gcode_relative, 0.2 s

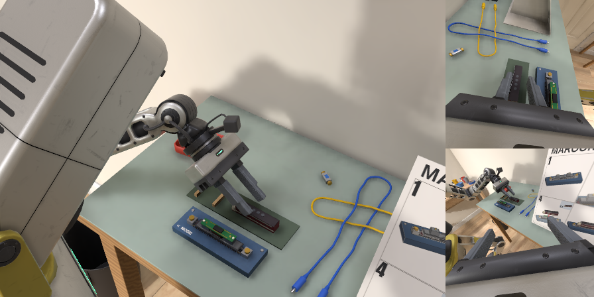R 308 -289 199, 40 82 -41, 90 -44 0, 110. L 441 108 51, 24 -75 -61, -95 -31 0, 32. Base. Camera 71 -372 759, 40 61 -69, 82 -57 -3

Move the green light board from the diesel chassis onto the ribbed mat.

T2 G91 G1 X-30.9 Y-2.3 Z15.7
